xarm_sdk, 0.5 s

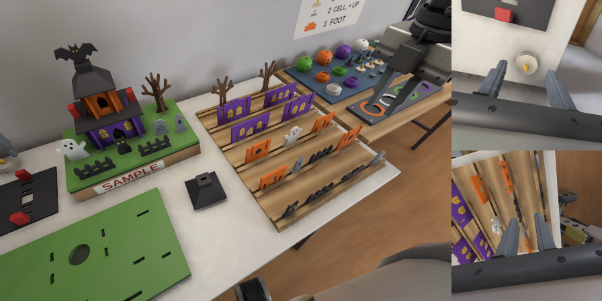R 330 -399 197, 0 0 -100, -98 -21 0, 24. L 569 417 48, 0 0 -100, -21 98 0, 58. Base. Head -17 50. Camera 113 -23 438, 61 -19 -77, -29 -96 0
right.set_servo_cartesian([329.7, -398.6, 197.3, -179.9, 0.2, -77.7])
right.set_gripper_position(188)
left.set_servo_cartesian([569.1, 417.2, 48.0, -179.8, 0.0, -168.0])
left.set_gripper_position(452)
base.move(0.0, 0.0, 0.0)
head.move(-17.0, 50.1)

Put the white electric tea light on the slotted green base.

right.set_servo_cartesian([329.9, -398.4, 197.3, -179.9, 0.2, -77.7])
left.set_servo_cartesian([569.0, 417.2, 24.1, -179.8, 0.0, -168.0])
base.move(-0.2, 0.0, 0.0)
